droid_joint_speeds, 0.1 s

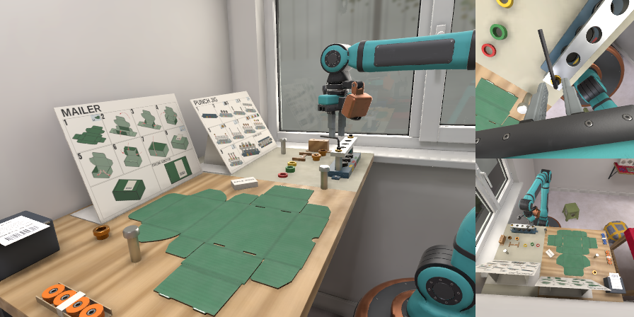R joints 13 -26 115 0 92 -150, 380 -71 140, 0 0 -100, -68 -74 0, 24. Camera 228 881 331, 46 -85 -27, -89 -46 -7

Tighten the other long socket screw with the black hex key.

[0.00, 0.00, 0.03, 0.00, -0.03, 0.00, 0.78]
